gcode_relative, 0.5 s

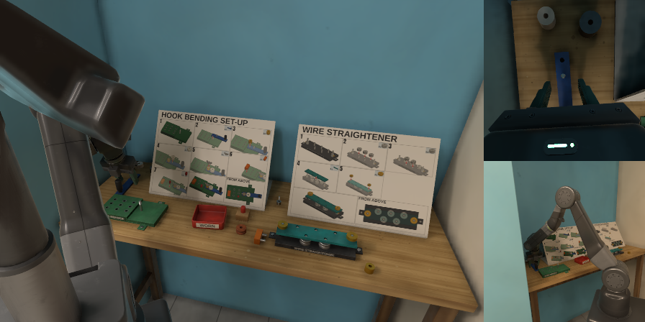R 631 -93 21, 28 -19 -94, -56 -83 0, 52. Base. Camera -418 -97 659, 80 -35 -50, -39 -92 1

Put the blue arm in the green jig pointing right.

G91 G1 X0.2 Y-0.2 Z-2.3 A0.1 B0.1 C-0.1 S12.1
